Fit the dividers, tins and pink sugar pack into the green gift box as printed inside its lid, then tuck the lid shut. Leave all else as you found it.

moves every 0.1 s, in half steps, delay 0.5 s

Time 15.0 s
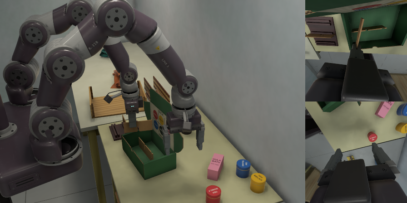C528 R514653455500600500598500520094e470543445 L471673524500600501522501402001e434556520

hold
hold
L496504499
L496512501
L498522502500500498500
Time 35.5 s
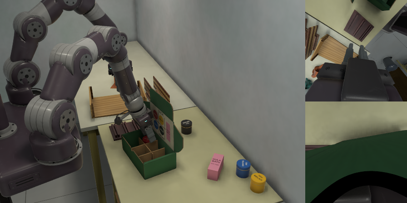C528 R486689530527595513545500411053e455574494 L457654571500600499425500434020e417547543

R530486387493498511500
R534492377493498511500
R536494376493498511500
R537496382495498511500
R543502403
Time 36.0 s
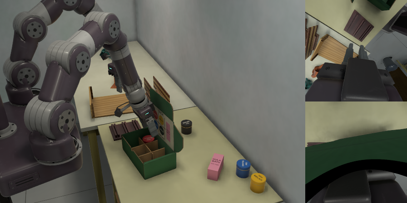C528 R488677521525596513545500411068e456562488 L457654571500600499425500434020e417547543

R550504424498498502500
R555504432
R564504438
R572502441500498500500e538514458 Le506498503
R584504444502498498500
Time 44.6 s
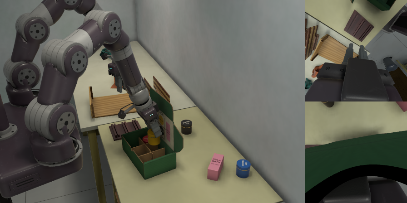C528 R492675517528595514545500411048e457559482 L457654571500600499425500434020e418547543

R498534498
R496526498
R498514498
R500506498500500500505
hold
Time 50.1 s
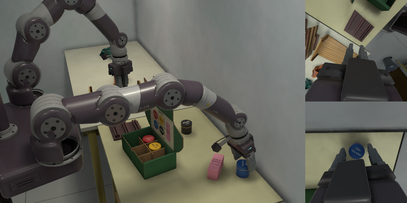C528 R574692484528595514545500411068e501601458 L457654571500600499425500434020e417547543

hold
hold
hold
R498496500500500500497
hold
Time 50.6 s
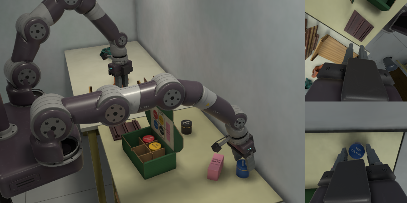C528 R574692484528595514545500411048e501602458 L457654571500600499425500434020e417547543

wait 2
R496486499
R490472497
R471452490
R448438481500500502500
R423432472498500504500
R402432465497500506500
R385440465495498507500
R379452467495498509500
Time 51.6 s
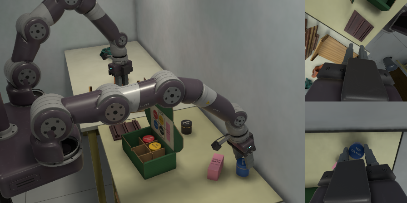C528 R573689484528595514545500411048e501598458 L457654571500600499425500434020e417547543

R377462468495500509500
R375466472495500511500
R374468476495498511500
R377472484495498509500
R385482516
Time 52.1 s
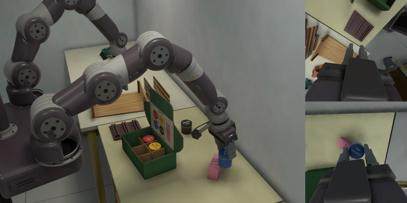C528 R551673477525596512545500411048e492567455 L457654571500600499425500434020e417547543

R399494550
R411506579500500498500
R417512596502502496500
R416514602505502495500
R414516604505500495500
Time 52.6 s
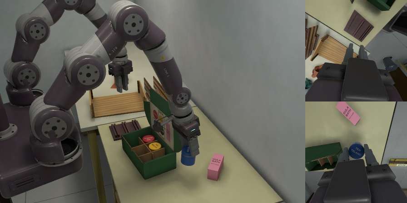C528 R518664471518598509546499411048e476547454 L457654571500600499425500434020e418547543

R415514600505500495500
R417514600505500493500
R423516597505500493500
R432518588505500495500
R450524562
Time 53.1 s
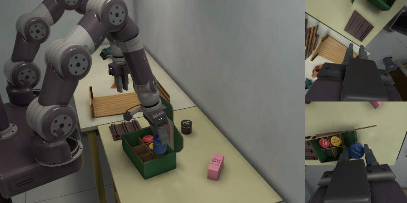C528 R498665490520598509545499411048e461547467 L457654571500600499425500434020e418547543

R471526535
R488522513
R496514501
R498506498
hold
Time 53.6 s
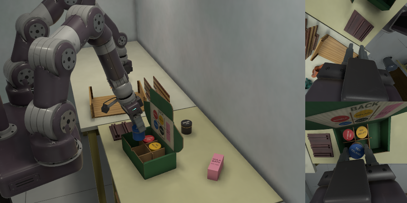C528 R476669520528595512544499410048e445556480 L457654571500600499425500434020e418547543

hold
hold
hold
hold
R501500496
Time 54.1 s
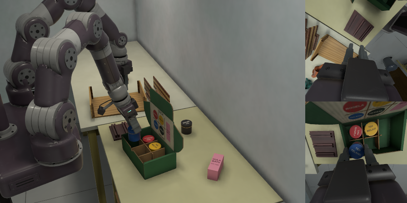C528 R472674524528595513545499410048e443560484 L457654571500600499425500434020e418547543

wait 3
R498504498
R499512496
R499524496
R501536494
R503542494
R503542494502500498500
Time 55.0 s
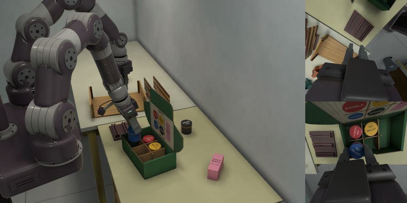C528 R472675524527595513545500410048e443561484 L457654571500600499425500434020e418547543

R501536496
R499526496
R498514498
R498504498500500500505
R498500498
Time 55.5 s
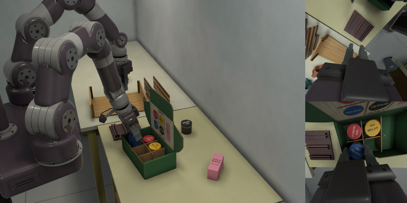C528 R473684524528595513544499410048e444567485 L457654571500600499425500434020e418547543

hold
hold
hold
hold
R500484498 L514504498500494498540
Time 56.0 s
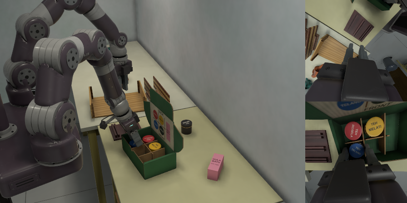C528 R473689523528595513544500410053e444574486 L457654571500600499425500434020e418547543

R501468496500498500500 L534512498498484498540
R505446489498494500500 L566524500497470496540
R515432476492488501500 L595532500495458491517
R533436448481476504500 L609538500495452489500
R549448419473462507500 L615542500496448487500
R559458403472454511500 L619542503496448485500
R562462395476450513500 L619542503498448486500
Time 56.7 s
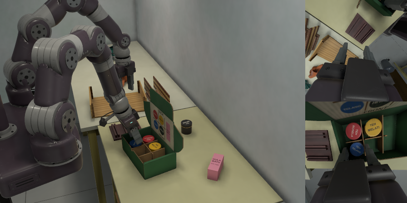C528 R473685523528595514546499411053e444571485 L462656571501600498431500427060e420549544

R562464395482448516500 L613542498500446486500
R561462397486448518500 L610542490500444484500
R563462397488448517500 L604544473502442482500
R565462397490446515500 L594544457504440482500
R567462398495442511500 L579540450504442484500
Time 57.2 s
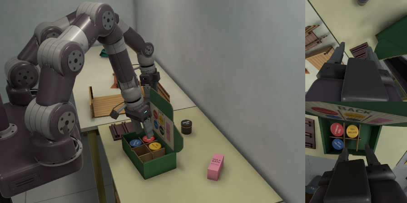C528 R484670505519598503571488431053e453553479 L493667572512599496471500404068e436567547

R569464402499440510500 L563534451504450486500
R566466410501442506500 L540522467503468490500
R556472422502448502500 L518510484503484494500
R537480450500466500500 L504500497
R517488476500482500500
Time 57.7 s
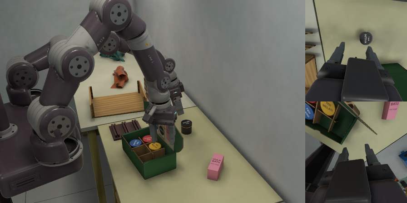C528 R501660477504600498597495475053e466544461 L520680565524597507525501403068e448589541

R505494491 L498498502
hold
hold
L498498500500500498500
hold
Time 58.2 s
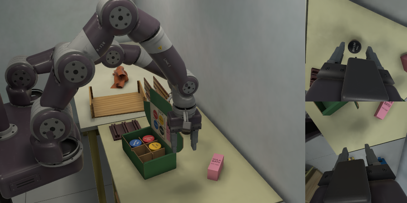C528 R515653457500600501598500518053e472542446 L528684559527595514545501411068e453598534

hold
hold
hold
R498498502
R496498503
